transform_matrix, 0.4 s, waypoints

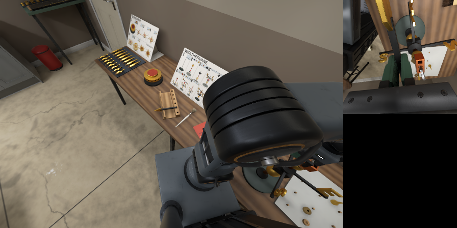R 25 -283 367, 0 0 -100, 50 -86 0, 9. Base. Camera 8 151 786, 52 -12 -84, -22 -98 0
matrix: 0.864 0.503 0.000 0.025 0.503 -0.864 0.003 -0.283 0.002 -0.003 -1.000 0.367; gripper: 0.009
base: 0.000 0.000 0.000

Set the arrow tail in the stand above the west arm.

matrix: 0.860 0.510 0.001 0.029 0.510 -0.860 0.003 -0.295 0.002 -0.003 -1.000 0.363; gripper: 0.000
base: 0.000 0.000 -0.001
